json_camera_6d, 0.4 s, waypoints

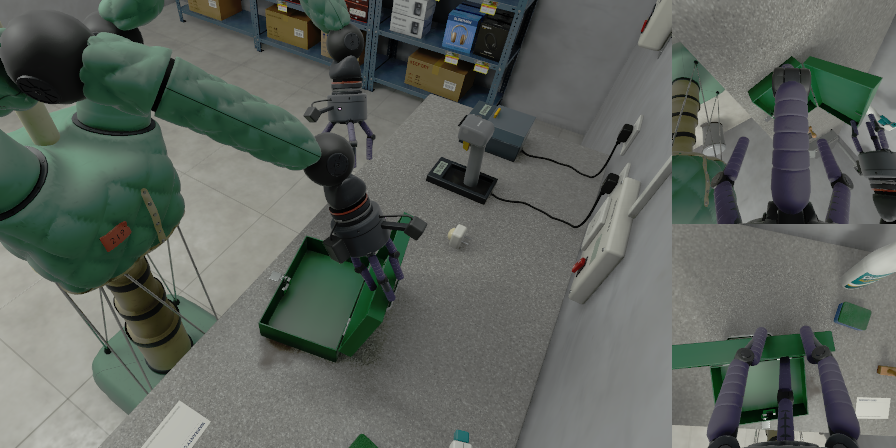R 86 101 732, 40 79 46, 8 47 -88, 45. L 29 -133 945, 4 95 30, 92 8 -39, 102. Camera 831, 3 -67 -74
{"right": {"position": [0.086, 0.101, 0.732], "rotation": [0.914, -0.388, -0.121, 0.082, 0.468, -0.880], "gripper": 0.045}, "left": {"position": [0.029, -0.133, 0.945], "rotation": [0.399, -0.296, 0.868, 0.916, 0.084, -0.393], "gripper": 0.102}}

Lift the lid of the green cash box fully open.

{"right": {"position": [0.034, 0.051, 0.716], "rotation": [0.912, -0.391, -0.124, 0.082, 0.470, -0.879], "gripper": 0.098}, "left": {"position": [0.029, -0.133, 0.945], "rotation": [0.397, -0.301, 0.867, 0.917, 0.089, -0.389], "gripper": 0.102}}
